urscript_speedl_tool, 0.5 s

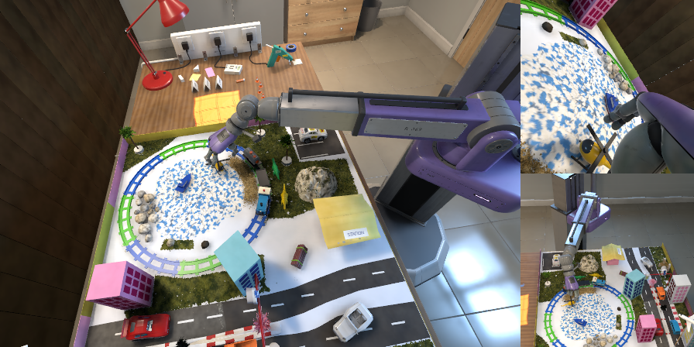R -186 726 585, -13 98 11, -85 -6 -52, 75, tips 15 3 122, 24 93 122, 6 93 123, -9 31 78, -18 32 70. Camera 804, -5 82 58, 100 6 0

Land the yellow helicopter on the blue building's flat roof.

speedl(in_tool([0.003, -0.005, 0.052, 0.00, 0.01, 0.00]), a=5)
rq_move(49)
set_thumb([0.000, 0.000, 0.000])
set_index([0.000, 0.000, 0.000])
set_middle([0.000, 0.000, 0.000])
set_ring([0.000, 0.000, 0.000])
set_little([0.000, 0.000, 0.000])
